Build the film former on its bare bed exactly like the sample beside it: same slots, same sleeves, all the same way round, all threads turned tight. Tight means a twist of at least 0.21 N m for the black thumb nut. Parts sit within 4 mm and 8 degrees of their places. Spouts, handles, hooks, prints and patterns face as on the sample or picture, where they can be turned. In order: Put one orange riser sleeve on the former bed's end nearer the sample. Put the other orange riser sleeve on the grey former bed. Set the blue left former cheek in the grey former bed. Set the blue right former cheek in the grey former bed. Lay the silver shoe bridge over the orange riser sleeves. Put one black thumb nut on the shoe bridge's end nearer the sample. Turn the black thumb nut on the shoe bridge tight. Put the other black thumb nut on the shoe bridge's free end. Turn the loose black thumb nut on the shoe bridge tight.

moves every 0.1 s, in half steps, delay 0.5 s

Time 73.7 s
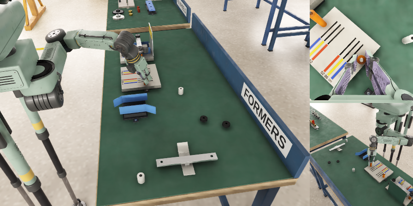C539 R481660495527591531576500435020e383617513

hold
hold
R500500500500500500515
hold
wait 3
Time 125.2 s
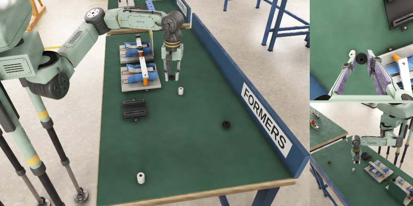C539 R510647484500600499401500513029e426596519

R444490590500430500500e435502513
R445488592501430502500e434488504
R445490589501430502500e439486501
R444490588501432502500e441484497
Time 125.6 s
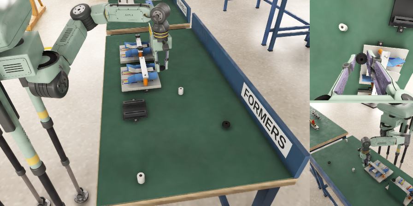C539 R498644502500600500407500464029e411595524

R448494583500436500500e448488497
R455498574500442500500e457492496
R465508557500456500500
R477518538501470502500
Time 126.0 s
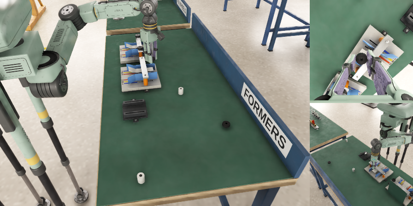C539 R486642521500600500435500424029e397594526

R488524519501484502500
R495524508
R498518501
R500510500
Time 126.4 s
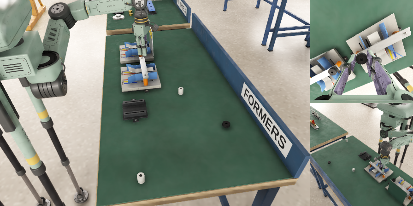C539 R477642536500600499470499404029e388593525

hold
hold
hold
R500502500
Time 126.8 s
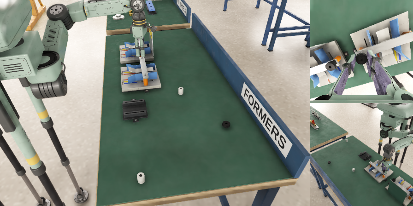C539 R475647538499600500477500403029e386594526

R500506500501500497500
R500508500
R500508500
R498508501
R498508501
R500506500
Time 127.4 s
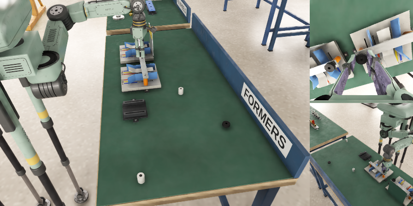C539 R475647538500600500477500403029e386595526

R500506500
hold
R500504500
hold
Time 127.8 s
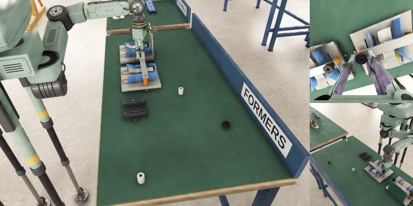C539 R475649538501600500477500403029e385596526

hold
R500504500500524500500
R500504500500554500500e500512504
R500504500500584500500
R500504500500604500500e503522508
R500504500500616500500
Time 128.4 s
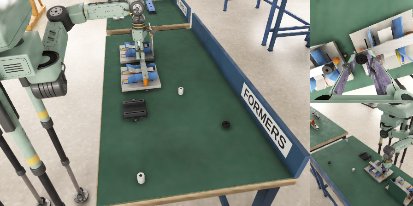C539 R475650538501600500477500403029e385596526

R502502499500622500500
R502502499500620500500e505528508
R502502499500622500500
R500502500500620500500e504526507
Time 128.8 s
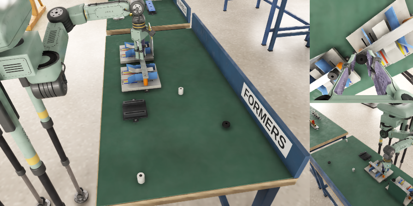C539 R475650538501600500440500420029e386600528

R500502500500612500500
R500502500500586500500e502514503
R500502500500560500500e499492498
R500502500500542500500e497478495
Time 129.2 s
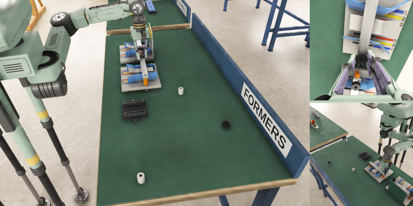C539 R475650538500600499400500492029e387605529

R500502500500538500500
R500502500500538500500e502496499
R500502500500544500500
R500502500500570500500
